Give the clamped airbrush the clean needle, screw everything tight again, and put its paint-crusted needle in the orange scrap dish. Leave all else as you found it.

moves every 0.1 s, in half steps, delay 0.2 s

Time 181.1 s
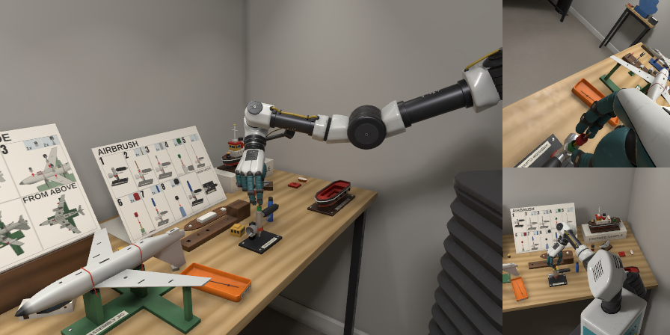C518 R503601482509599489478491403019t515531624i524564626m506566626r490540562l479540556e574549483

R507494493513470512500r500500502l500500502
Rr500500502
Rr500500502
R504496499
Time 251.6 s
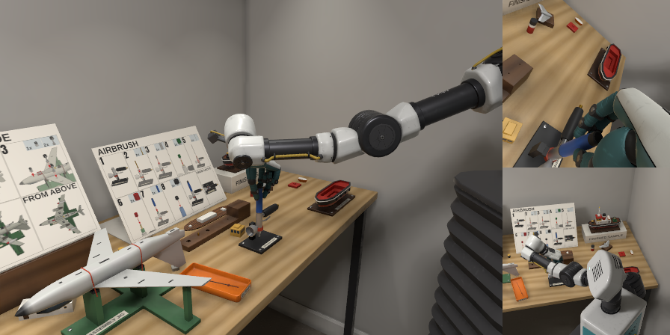C518 R503597481501600500557499582010t513532624i524557626m506558625r490543556l478542551e568546450

R502496498500500500500t501495500i500508500m500507500r500499502l500500503
R502496496500478500500t501499500i500505500m501504500r500498506l500499504
R502496496500454500500i500501500r500499504l501498506
R506498497500440500500t501501500r500499507
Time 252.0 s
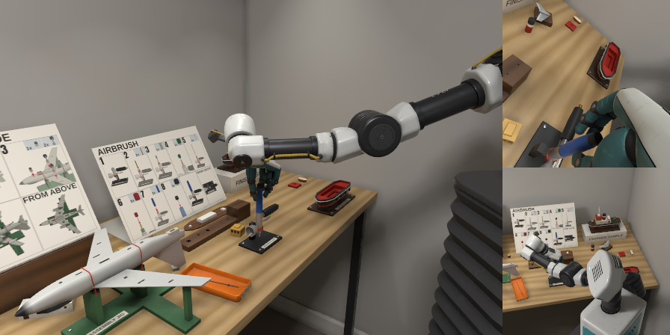C518 R503597481500600500556500583023t514527624i524565625m506565625r490542557l478542553e569548450

R504496499500430500500l500499502
R502498498500414500500r500499504l500500502
R502498498500400500500
R504498499502390500500
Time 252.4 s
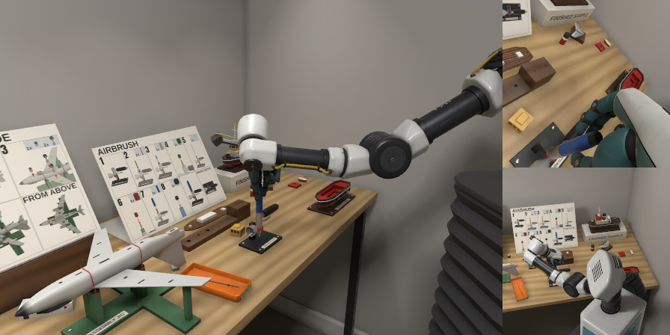C518 R503597481500600499523501597023t515528624i524565625m507566625r490541564l478540558e576561449

R504496500502382502500
R504496500500380502500l501499501
R502494498500378500500
R500496498500380500500
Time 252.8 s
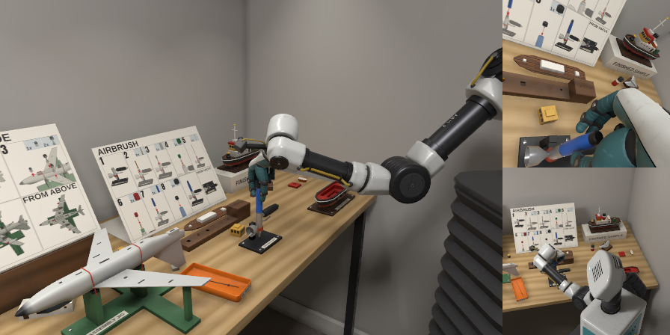C518 R503597481501600500452501588023t515528624i524565625m507566625r490540566l478540559e590576452

R500496498500378502500
R502496498498378502500
R502496496498380500500
R502496496498380500500
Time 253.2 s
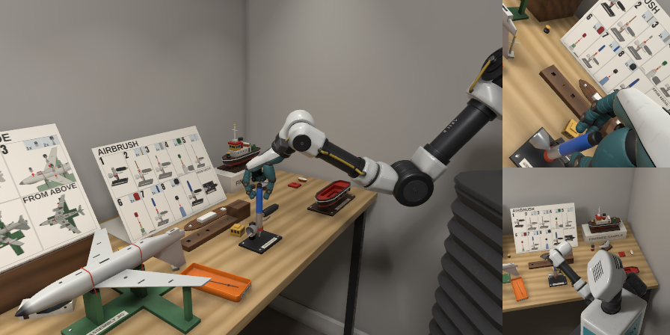C518 R503597481500600501401500513023t515528624i524565625m507566625r490540566l479539560e599581471

R502496498498380500500
R502494500498382500500
R500494500498386500500
R500494498498398500500
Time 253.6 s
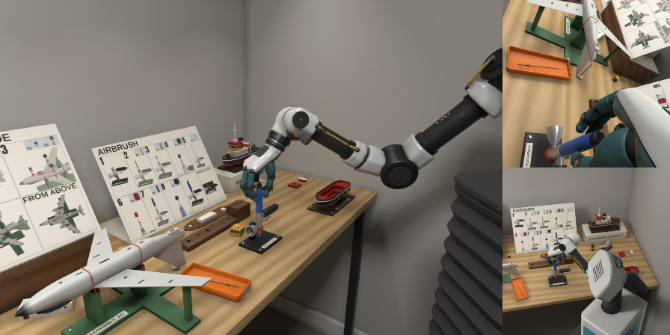C518 R503598481500600501424501435023t515528624i524565625m507566625r490540566l479539560e592572485

R502492498498412500500
R504494497498422500500
R504494497498444500500
hold
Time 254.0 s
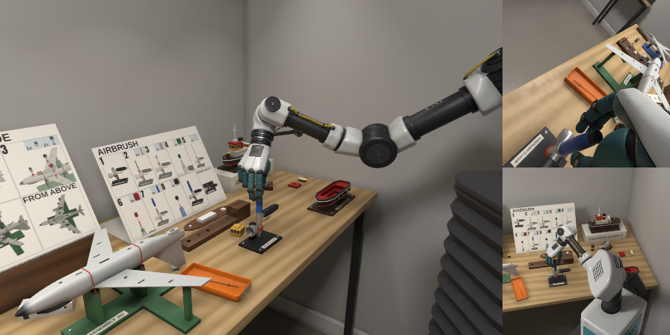C518 R503598481500600501474500403023t515528624i524565625m507566625r490540566l479539560e581560483

hold
hold
Rt500501500i500497500m500498500
Rt500504500i500495500m500495500
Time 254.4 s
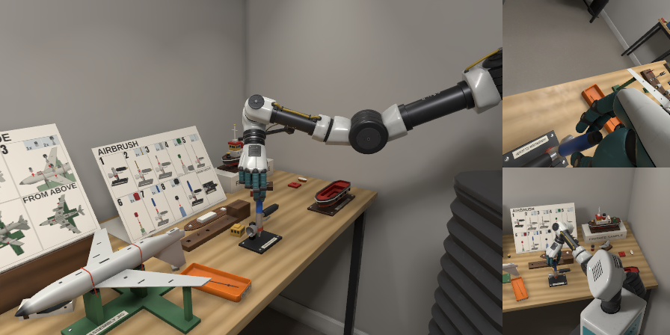C518 R503597481500600499499499400023t515528624i524565625m507566625r490540566l479539560e575552481

Ri500495500
Rt500504500i500494500m500495500
Rt500503500i500495500m500495500
Rt500503500m500495500
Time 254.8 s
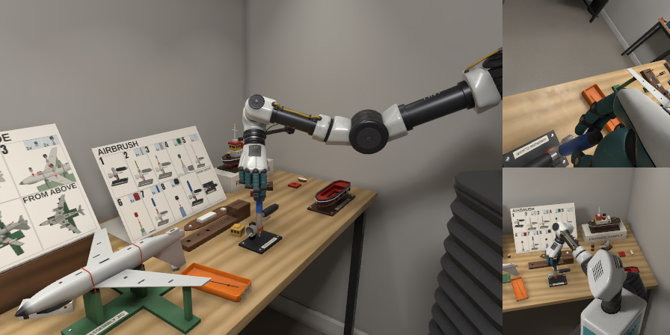C518 R503597481500600500498500400016t515531624i524561626m507562625r490540566l479539560e575552480

Rt501500500i499498499m500499500
Rt501507498i499495498m499498498r500500499l500500499
Rt501512496i498493497m499495497r500500497l500500497
Rt501509497i499495498m500496498l501500497
Rt501509497i499494498r500500497
